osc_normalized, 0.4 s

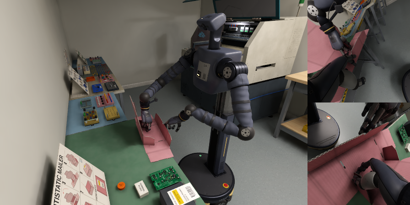R 525 -86 888, 26 -40 -88, -19 87 -45, 16, tips 24 45 122, 22 62 123, 2 90 120, -10 40 67, -21 39 61. L 359 71 900, 2 -3 -100, -67 75 -3, 69, tips 20 -33 125, 26 -130 111, 7 -104 126, -10 -41 66, -21 -39 61. Base. Camera 790 947 1613, -28 -85 -45, -94 34 -5

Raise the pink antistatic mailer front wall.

[-0.003, -0.003, 0.005, 0.000, 0.000, 0.000, 0.98, 0.000, 0.000, 0.000, 0.000, 0.000, 0.000, 0.000, 0.000, 0.000, 0.000, 0.000, 0.000, 0.000, 0.000, 0.000, 0.308, -0.032, 0.052, 0.033, 0.026, 0.004, -0.46, 0.000, 0.000, 0.000, 0.000, 0.000, 0.000, 0.000, 0.000, 0.000, 0.000, 0.000, 0.000, 0.000, 0.000, 0.000, 0.000, 0.000, 0.000]
